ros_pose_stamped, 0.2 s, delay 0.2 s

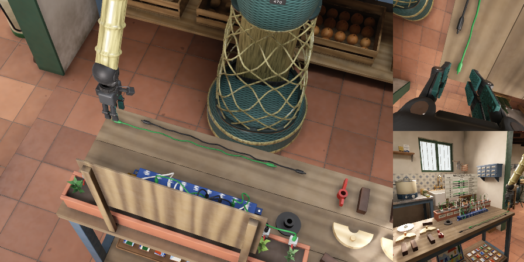R 662 -535 879, 0 -3 -100, 99 -13 0, 44. Base. Camera 1556 -59 2308, -51 -10 -85, -18 98 0
pose: {position: {x: 0.6624, y: -0.5348, z: 0.8787}, orientation: {x: 0.753, y: 0.658, z: -0.011, w: 0.011}}
gripper: {position: 0.0441}
base: {forward: 0.0000, left: 0.0000, turn_left: 0.000}

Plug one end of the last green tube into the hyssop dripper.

pose: {position: {x: 0.6672, y: -0.5164, z: 0.8410}, orientation: {x: 0.753, y: 0.658, z: -0.011, w: 0.011}}
gripper: {position: 0.0201}
